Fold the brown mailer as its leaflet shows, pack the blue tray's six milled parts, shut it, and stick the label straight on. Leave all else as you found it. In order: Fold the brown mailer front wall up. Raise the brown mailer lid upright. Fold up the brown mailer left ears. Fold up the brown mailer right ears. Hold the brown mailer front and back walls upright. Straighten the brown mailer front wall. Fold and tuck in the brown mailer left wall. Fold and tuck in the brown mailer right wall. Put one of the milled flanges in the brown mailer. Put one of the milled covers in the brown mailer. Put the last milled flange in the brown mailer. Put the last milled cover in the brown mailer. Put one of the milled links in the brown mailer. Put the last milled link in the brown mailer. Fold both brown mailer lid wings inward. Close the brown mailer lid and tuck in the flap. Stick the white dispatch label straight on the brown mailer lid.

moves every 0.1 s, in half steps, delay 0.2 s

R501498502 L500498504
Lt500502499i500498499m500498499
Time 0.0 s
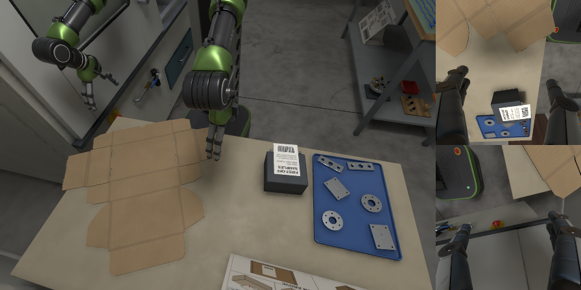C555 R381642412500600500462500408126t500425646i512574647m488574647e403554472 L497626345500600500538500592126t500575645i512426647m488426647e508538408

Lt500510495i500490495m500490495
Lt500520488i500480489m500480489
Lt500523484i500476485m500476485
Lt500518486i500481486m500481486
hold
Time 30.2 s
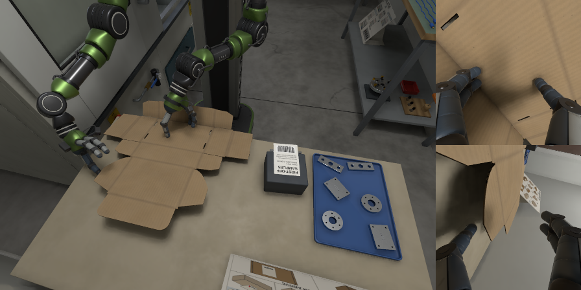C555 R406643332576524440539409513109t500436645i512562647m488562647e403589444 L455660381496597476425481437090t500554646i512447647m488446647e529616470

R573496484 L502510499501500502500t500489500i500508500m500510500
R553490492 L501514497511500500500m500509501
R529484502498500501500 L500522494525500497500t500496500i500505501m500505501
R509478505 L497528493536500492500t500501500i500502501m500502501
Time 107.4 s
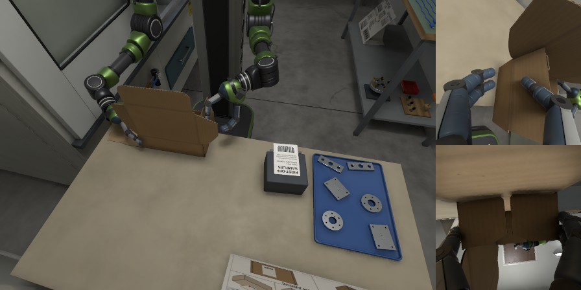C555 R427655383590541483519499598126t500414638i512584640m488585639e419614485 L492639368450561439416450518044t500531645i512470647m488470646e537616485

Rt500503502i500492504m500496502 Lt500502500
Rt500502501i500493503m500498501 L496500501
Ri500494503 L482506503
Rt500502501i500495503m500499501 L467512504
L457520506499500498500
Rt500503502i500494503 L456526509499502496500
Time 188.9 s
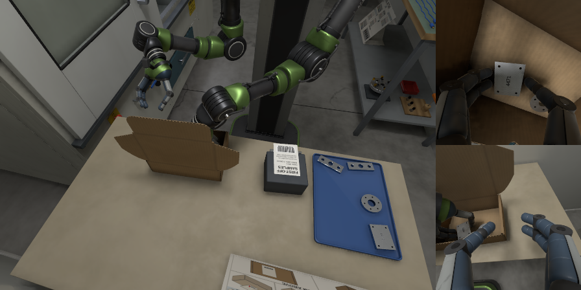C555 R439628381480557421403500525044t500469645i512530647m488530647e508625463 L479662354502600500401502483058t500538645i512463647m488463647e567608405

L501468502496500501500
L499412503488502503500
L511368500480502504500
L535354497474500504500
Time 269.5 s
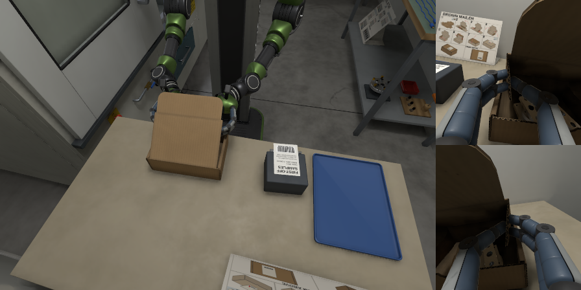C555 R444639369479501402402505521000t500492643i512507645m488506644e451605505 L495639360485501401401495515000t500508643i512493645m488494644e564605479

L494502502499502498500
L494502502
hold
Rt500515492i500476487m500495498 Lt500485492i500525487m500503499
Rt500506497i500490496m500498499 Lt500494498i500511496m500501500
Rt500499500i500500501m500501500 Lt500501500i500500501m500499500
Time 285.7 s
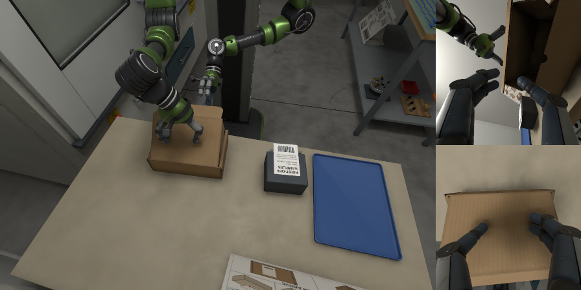C555 R465632348493600498401493509070t500456645i512543647m488543646e450590436 L482632390484486402497599486030t500524646i512477647m488477647e572605473

hold
hold
L495500477t500498500i500502500m500502500
L489502453499498498500t500492498i500506499m500506499
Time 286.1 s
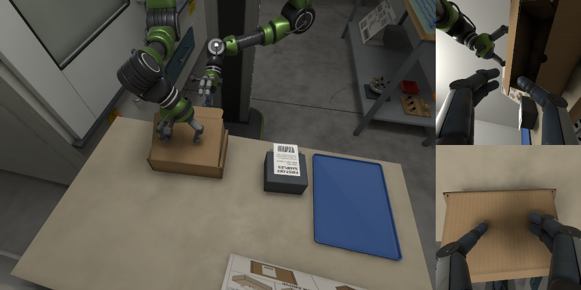C555 R465632348493600497401493509070t500456645i512543647m488543646e450591437 L482632390484486402497599486030t500524646i512477647m488477647e572605473

L487508439t500497499i500502499m500503499
L490514442500498500500t500501500i500500501m500500501
L493518460t500503501i500498501m500498501
L498520480
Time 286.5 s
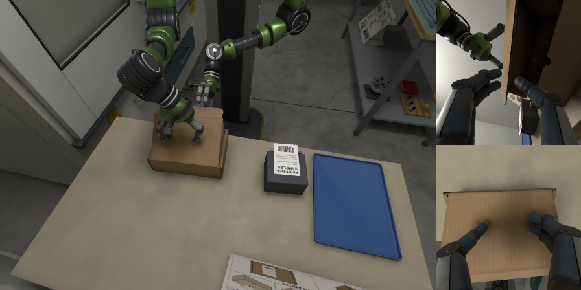C555 R465632348493600497401493509070t500456645i512543647m488543646e450591437 L480633382484486402498599486022t500520644i512480646m488481646e567606473

L499520492
L500518494
L499518492502500499500m500501499
L499516492506500498500i500501499
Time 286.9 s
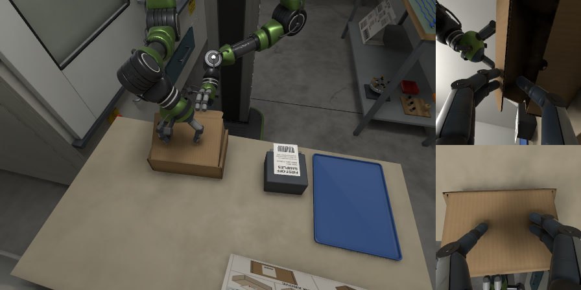C555 R465632348493600497401493509070t500456645i512543647m488543646e450591437 L479637377485486402498599486027t500522645i512478647m488478647e563606472

L499514492516500497500
L500510494528500497500
L498506494539500496500
L498506494544500494500i500502500
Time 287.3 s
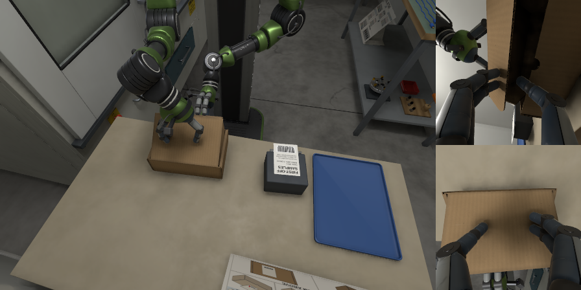C555 R465632349493600497401493509070t500456645i512543647m488543646e450591437 L479639375485494401499600494027t500522645i512478646m488478646e562606471

L498504492546500493500m500502500
L499504492548500493500
L499504492548500493500i500503500
L498506492546500493500i500503500
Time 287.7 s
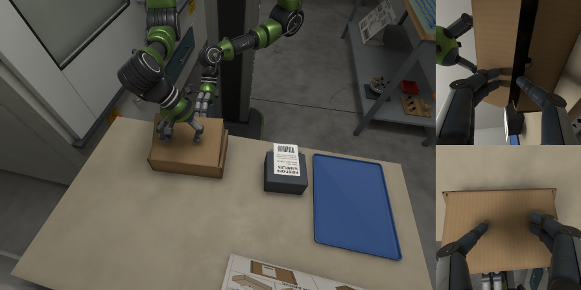C555 R465632349493600497401493509070t500456645i512543647m488543646e450591437 L479641374485518403503598518027t500522645i512478647m488478646e561606471

R502502508498498501500 L497520497544500494500
R502506514496496501500 L497536499542500495500m500499500
R503508516 L501542502536500495500i500502500
R502508512496498501500 L501536504528500495500
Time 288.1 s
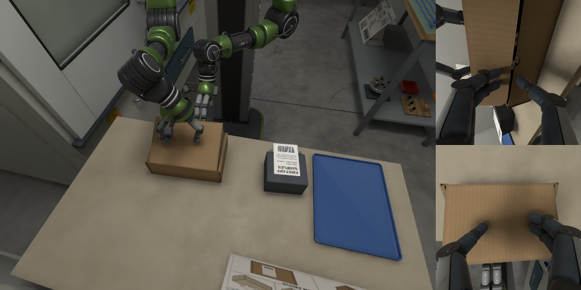C555 R466633349492600496401493508070t500456645i512543647m488543646e450591438 L479645374486548413507588547025t500522645i512480646m488480646e554606466

L501522502
R501502504 Li500499500m500499501
L502506499504500499500i500498500
Li500497500
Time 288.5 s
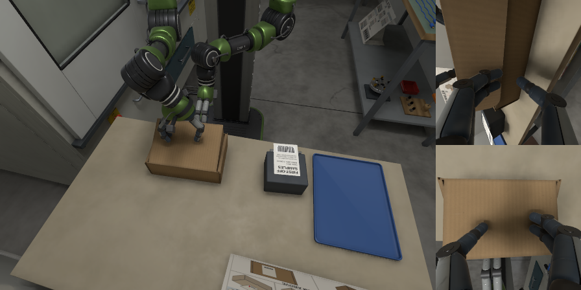C555 R466634350492600495401492507070t500456645i512543647m488543646e450593440 L479650374487558419509582557024t500522645i512482646m488480646e551606464

L501502497i500497501m500498501
Li500497501
hold
R501500502500498500500t500495500i500504500m500504501 Li500497501m500497501
R498500494498490501500t500485500i500513500m500512501 Li500496502m500497502
R496498487494480500500t500475499i500520500m500520500
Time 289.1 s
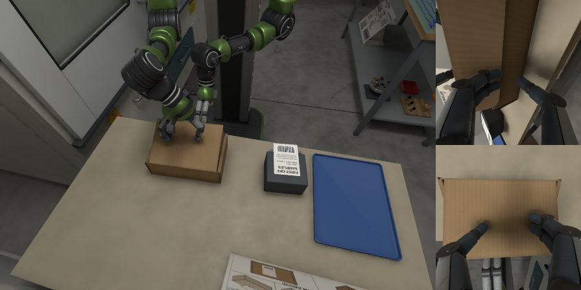C555 R466634351492600495401493508070t500456645i512543647m488543646e450593440 L479650374487559420509581558025t500522645i512481646m488480646e551606464

R493498479491470499500t500466496i500522500m500520500 Li500496502m500497502
R491500473491464499500t500465490i500523497m500523497 Lm500497501
R490504468491460497500t500476491
R489506466492460494500t500495499 Li500498500m500499500
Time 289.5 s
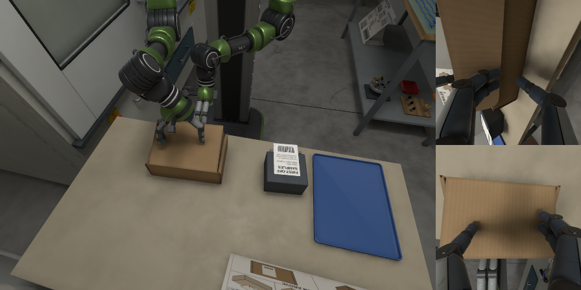C555 R465634348493599491400493497113t500432645i512562647m488562647e449592438 L479650374487559420509581558026t500522645i512479647m488479647e551606463

R489506466491462490500t500507504 Li500499500m500501499
R490508468491464486500t500510506 Lm500502499
R486514469491470480500t500509504 Li500500499
R484518471492478475500t500506502
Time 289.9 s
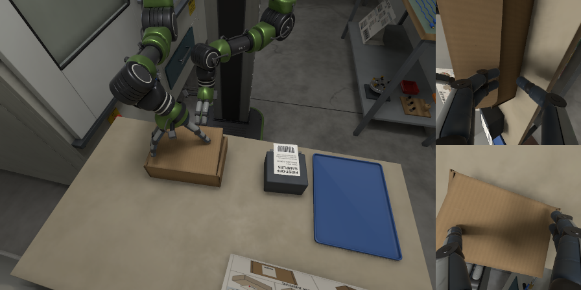C555 R463635342500599485404496473126t500413640i512577645m488577645e448588432 L479650374487559420509581558028t500522645i512477647m488477647e551606463

R485522480493488471500
R487524487495498470500t500501500
R488524495497504472500t500499500 Li500500501
R491522499498508473500 Li500501501
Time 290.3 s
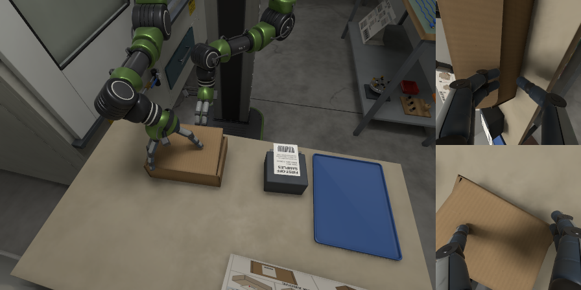C555 R461639336519596481409510459126t500422644i512578644m488577644e442582426 L479650374487559420509581558027t500522645i512478646m488479647e551606463

R494518502499508477500t500499500
R495514504500506481500
R498510507502506487500
R503506510502506493500
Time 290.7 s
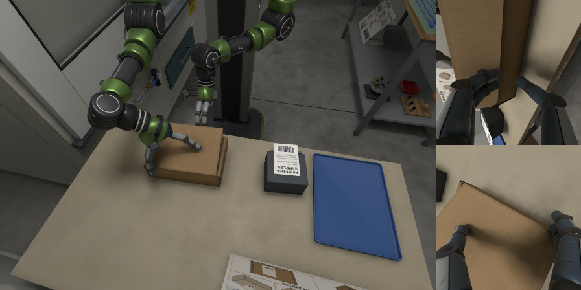C555 R460642335532592478410522462126t500420643i512578644m488578644e439582425 L479650374487559420509581558027t500522645i512478647m488479647e551606463

R503504510503506497500
Rm500497502
Rm500495503
hold
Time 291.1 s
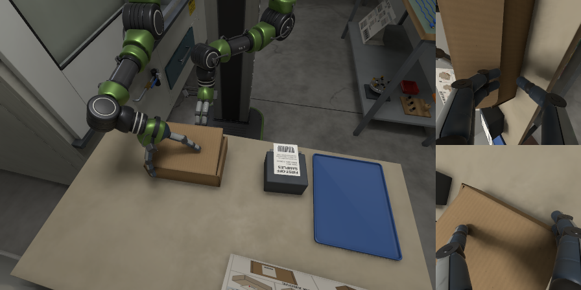C555 R459643336536590478411527464126t500421643i512578644m488581643e438582426 L479650374487559420509581558026t500522645i512479647m488479647e551606464

Rm500493503
Rm500493503
R502504508m500492503
R502504506t500506502i500497502m500491504 Li500500499
R501500496499500498500t500513502i500489502m500486504
R501498483497498497500i500489502m500487504 Li500499500
R517496480492496494500t500506500i500494500m500490502
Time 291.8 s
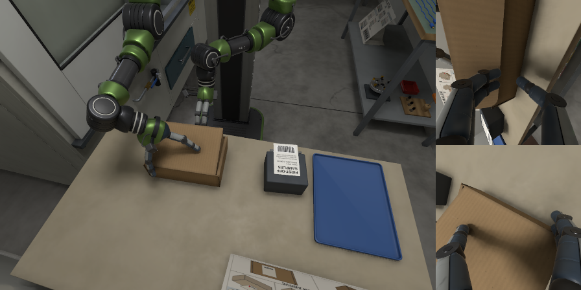C555 R459643336536591478410527464126t500424645i512576645m488579644e438582426 L479650374487559420509581558026t500522645i512480646m488479647e551606463

R532496483489496493500t500501500i500499500m500497501
R547498489489496493500t500512502i500491502m500490502
R551498490492496494500t500501500i500498500m500497500
R546500493494498494500t500498499
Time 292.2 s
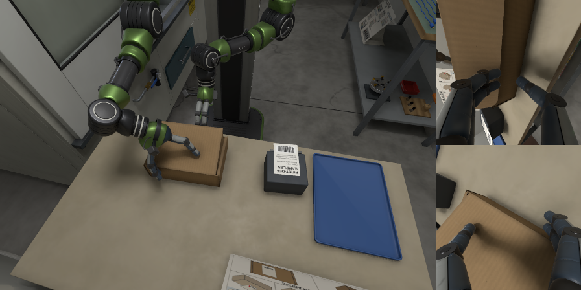C555 R464643332540588474413528460113t500436646i512565647m488566647e438579423 L479650374487559420509581558026t500522645i512479646m488479647e551606463

R535500497494502496500i500503499 Li500499501
R524500503497508497500
R516500505499510496500t500499500m500501500
R510500505501508497500
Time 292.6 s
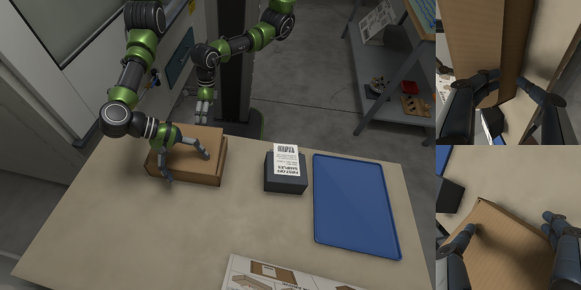C555 R470643330542586471413529460113t500434645i512565647m488565647e441579423 L479650374487559420509581558026t500522645i512479646m488479647e551606463

hold
hold
hold
R499496503499502498500 L501490497498504501500
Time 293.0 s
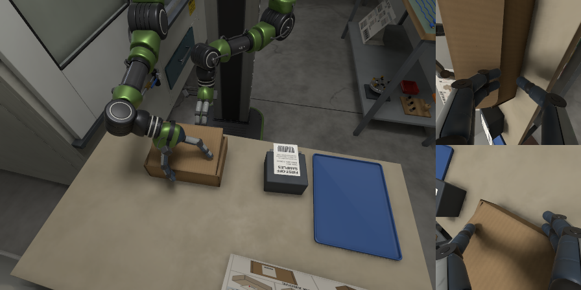C555 R472643331542585470412530463115t500434645i512565647m488566647e442582425 L479650374487559420509581558026t500522645i512479647m488479647e551606463

R499496503501504496500 L502480493496506501500i500498501
R498496501501504496500 L501474489492506501500
R500496500501504496500 L498478486490504501500
L496490482490502501500
L496500480
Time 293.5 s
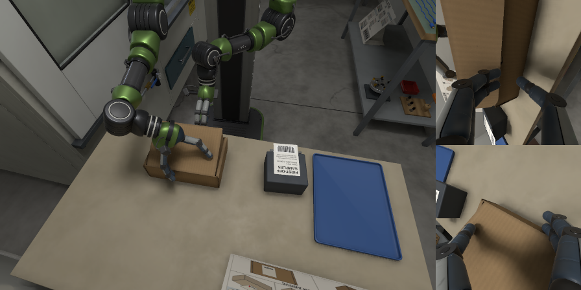C555 R471643331543585469412532465115t500434645i512565647m488566647e441582426 L479647373484556419510583555026t500522645i512480647m488479647e552606464

L496508480
L496508482502500499500
R501500504501498502500m500499500 L498510486504500501500i500497500
L499510492506498500500
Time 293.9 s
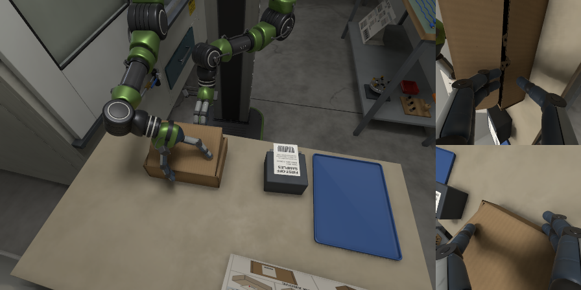C555 R471642330544584469412533466115t500434645i512565647m488566647e441582426 L478647370484553417510585552026t500522645i512480647m488479647e551606463

L501508496
hold
hold
hold
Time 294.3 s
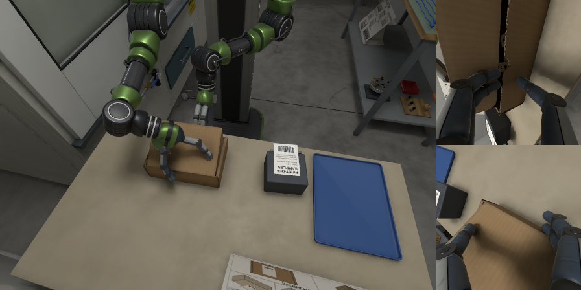C555 R471643331544585470412533465115t500433645i512565647m488566647e441582425 L478649368484556419510583555026t500522645i512478646m488479647e549606461

R501500502499500504500 L502500499500502500500
R501502502498502507500 L501502497i500499501
R503504503499500509500 L501504496502502499500
R503506503499496511500
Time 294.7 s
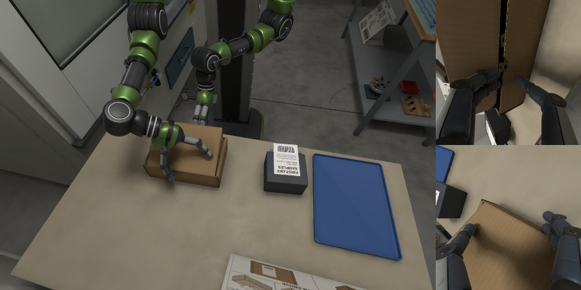C555 R471643331542585469412531465115t500433645i512565647m488565647e442582426 L478649367484556419510583555026t500522645i512479646m488479647e549606461

R504508505498492513500 L501502497504500499500
R504510507498490513500 L502498499502500499500m500498500
R504510507497490511500t500502501 L501494502496500501500
R502508508499490509500 L502488508488500502500
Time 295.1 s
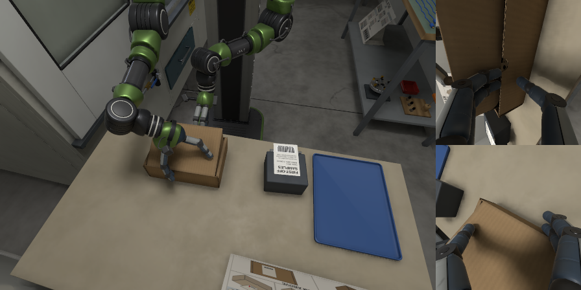C555 R471643331538587470411526462116t500432645i512565647m488565647e442582425 L478649367484557420511582556025t500522645i512480646m488480646e548605461

R501508508497490509500 L504484518482500504500i500496502m500497501
R501508510497486511500 L505482530480500504500
R501510510497484516500t500503501 L507484540482500504500i500495502
R501510508495482518500t500503501 L508482546484500503500i500497500
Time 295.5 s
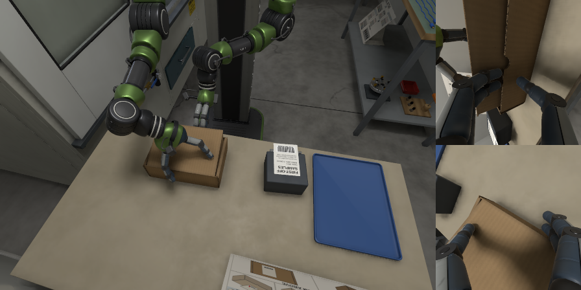C555 R472644331536589471412522457116t500432645i512565647m488565647e443581424 L478647369483550415510587549026t500522645i512479647m488479646e552606464

R500512506495484518500t500503501 L508478546486500502500i500501499m500501500
R500512506497484518500 L510474543488500502500i500502499
R499508504498490513500t500503501 L505480530
hold
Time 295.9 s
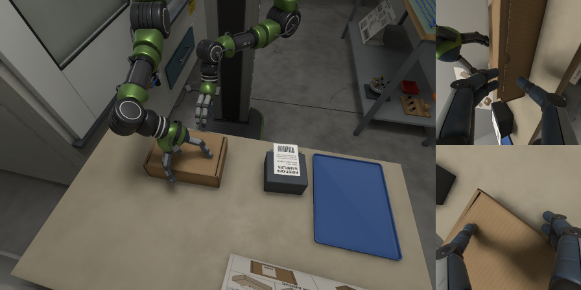C555 R472645332531591472415514450115t500433645i512565647m488565647e444580423 L480644376482543411508590542027t500522645i512477647m488478647e557606469

Rt500503501
hold
R499504504499498503500
Rt500504501
R499502504
hold
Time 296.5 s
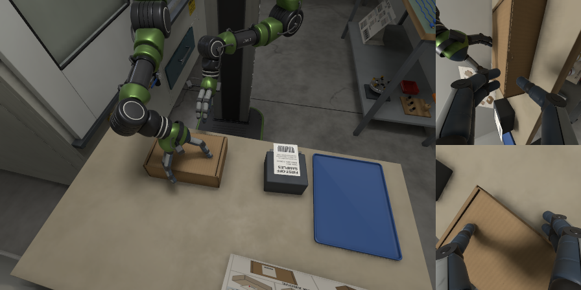C555 R472646332529592473416510447115t500433646i512565647m488565647e445579422 L480642379482541411508591540027t500522645i512478647m488479647e560606471

R497498503t500506500i500496500m500496500 L506500500
R488480502502504506500t500512500i500488500m500488500 L541504483501500502500
R477458499502510508500t500512500i500488500m500488500 L580508462
R464446499503518510500t500512500i500488500m500488500 L609510454501500502500
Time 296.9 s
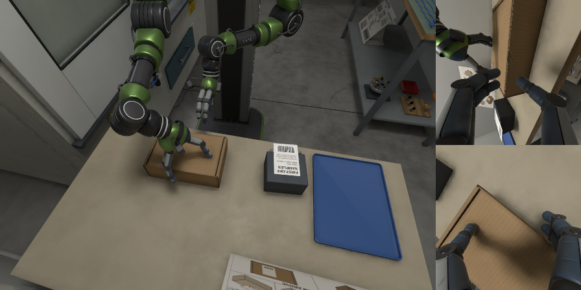C555 R471645332528592473416510447105t500439646i512560647m488560647e445580423 L482643378482541411508591540027t500522645i512478647m488479647e561606471

R454448502506524513500t500511500i500488500m500488500 L621506457499500503500
R447452505506530513500t500512500i500488500m500488500 L626504466497500503500
R441456506508532512500t500512500i500488500m500488500 L627500471495498504500
R440460511508534512500t500512500i500488500m500488500 L628496480492496502500
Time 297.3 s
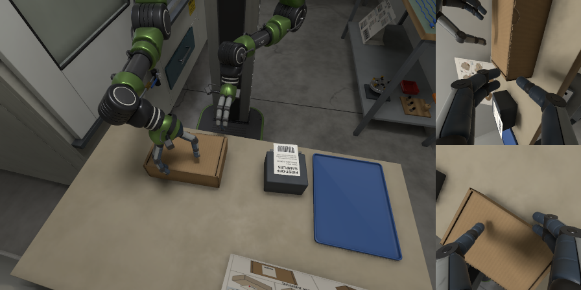C555 R464637332519594473410506457078t500452646i512547647m488547647e444582425 L500644370481541411507591540027t500522645i512478647m488479647e565605477

R439462513508536512500t500512500i500488500m500488500 L628494486490496503500
R440462517508538512500t500512500i500488500m500488500 L628490494486494502500
R439462520508540510500t500503500i500498500m500498500 L629488502484492501500
R442462521507540508500t500513497i500490498m500490498 L629488509479490499500
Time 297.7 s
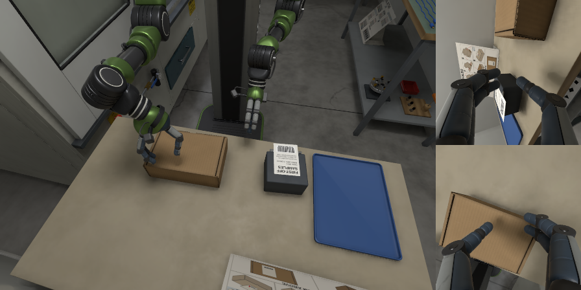C555 R452629334505597476402500481045t500468646i512531647m488531647e442585430 L526643365481535409504593535027t500522645i512478647m488479647e565603492

R442464523507542508500t500503500i500498500m500498500 L621494505474490498500
R443462527504542507500t500512497i500491498m500491498 L584520475466492500500
R447464525504542507500t500499501i500499501m500499501 L543544446463494502500
R464476520503528503500t500507498i500494499m500494499 L513542450471496501500
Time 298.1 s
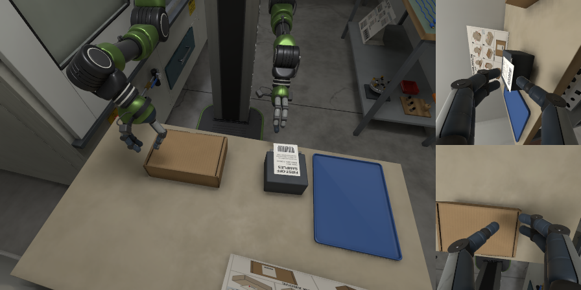C555 R441623338494598480400496507031t500477645i512525646m488525646e440588433 L547642364485521403502598521026t500522645i512478647m488479647e558601500

R482488510503514501500t500496502i500501501m500501501 L502524474
Rt500496501 L498508494
hold
hold
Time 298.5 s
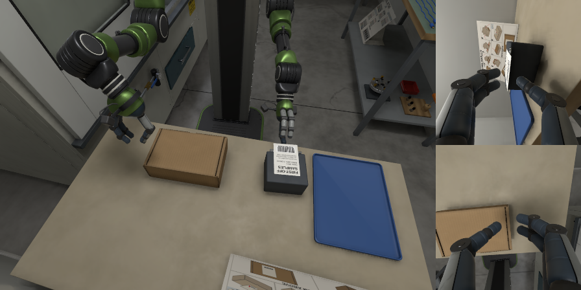C555 R436620340491598482402494519027t500478645i512522646m488522646e439589435 L548648358487509401501600509026t500522645i512478647m488479647e558602495

Ri500501500
hold
R500500500 L499500498
R500500500 L497500499
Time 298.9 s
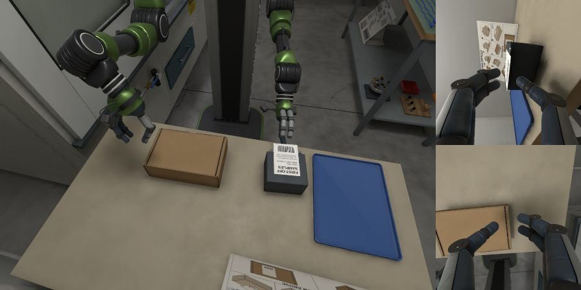C555 R436620341490598482402494519032t500475645i512524647m488523646e439589435 L548648358487509401501600509026t500522645i512478647m488479647e558602495

hold
hold
hold
L499498492
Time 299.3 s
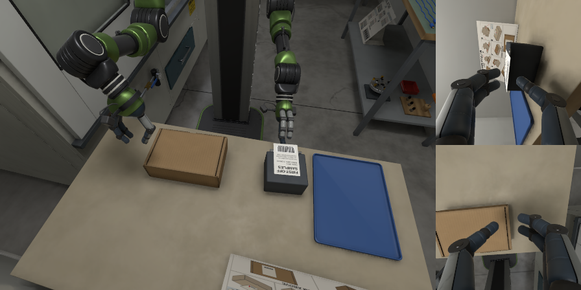C555 R436620340490598482402494519032t500475645i512524647m488523646e439589435 L548648357487509401501600509026t500522645i512478647m488479647e558603495

L498498480
L497500465
L497500463
L498500473
R501498502
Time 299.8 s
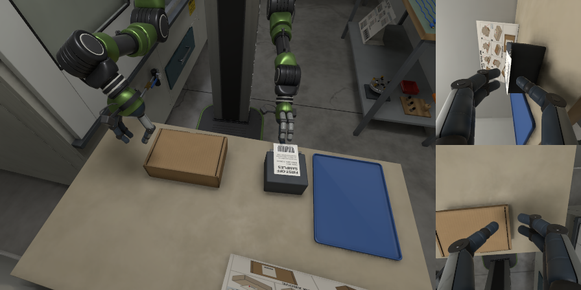C555 R436620340490598482402494519032t500475645i512524647m488523646e439589435 L548648354487509401501600508026t500522645i512478647m488479647e558603491

hold
hold
R501498502
hold
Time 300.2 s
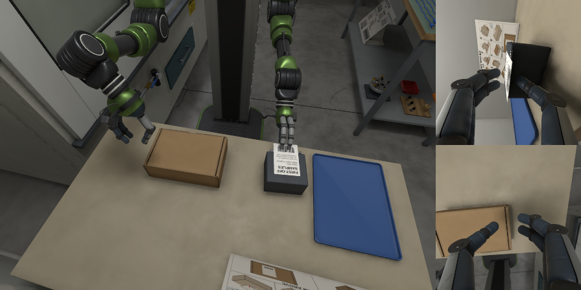C555 R436620340490598482402494519032t500475645i512524647m488523646e439589435 L547648351487509401501600509026t500522645i512478647m488479647e558604488

L501498502
hold
L501498504
hold
hold
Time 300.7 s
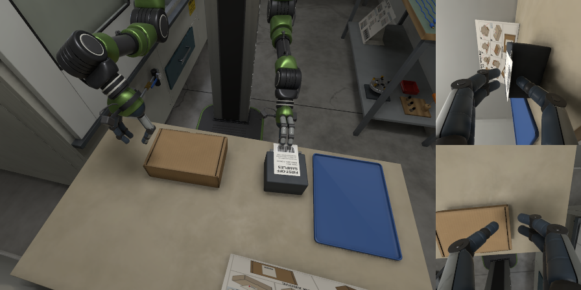C555 R436620340490598482402494519032t500475645i512524647m488523646e439589435 L547648351487509401501600509026t500522645i512478647m488479647e558604488

hold
Lt500496500i500505500m500504500
Lt500495500i500506500m500505500
Li500506500m500505500
Lt500495500i500506500m500505500
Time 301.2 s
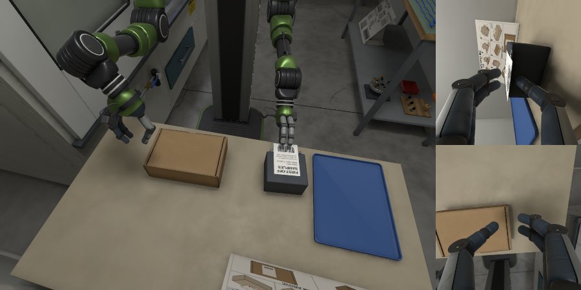C555 R436620340490598482402494519032t500475645i512524647m488523646e439589435 L547648351487509401501600509020t500519645i512482647m488482647e558604488

Lt500495500i500506500m500505500
Lt500495500i500506500m500505500
Lt500495500i500506499m500506500
Lt500495500i500506499m500506500
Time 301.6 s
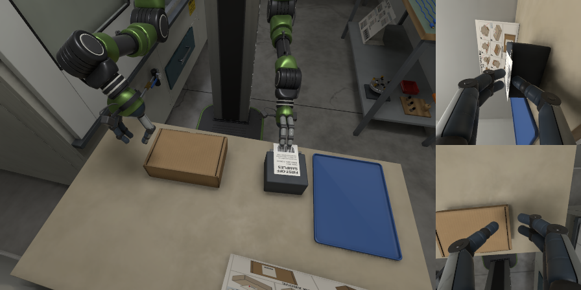C555 R436620340490598482402494519032t500475645i512524647m488523646e439589435 L547648351487509401501600509008t500514645i512489647m488487647e558604488

Lt500495500i500506500m500506500
Lt500495500i500504500m500505500
L501498502t500496498i500503498m500504498
L501494508t500486492i500511494m500511494
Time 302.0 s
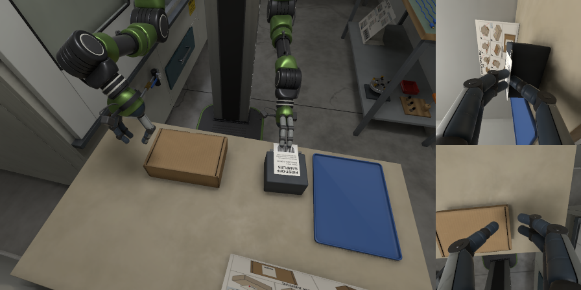C555 R436620340490598482402494519032t500475645i512524647m488523646e439589435 L547648351487509401501600509000t500509646i512494647m488493647e558604488

L502490518t500477485i500519489m500519489
L504484532t500475484i500521488m500521488
L507472546i500522488
L506438544504500501500t500477486
